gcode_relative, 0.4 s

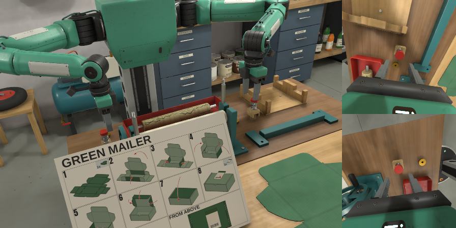R 496 -259 903, 0 0 -100, -100 -1 0, 54. L 548 295 903, 0 0 -100, 100 3 0, 54. Base. Camera 1369 -317 1420, -82 28 -51, 36 93 -8

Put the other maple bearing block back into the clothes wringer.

T1 G91 G1 X-0.2 Y1.1 Z-41.1 A0.0 B0.0 C0.5 S53.8
T2 G91 G1 X0.0 Y0.9 Z-41.5 A0.5 B0.1 C-1.0 S53.8
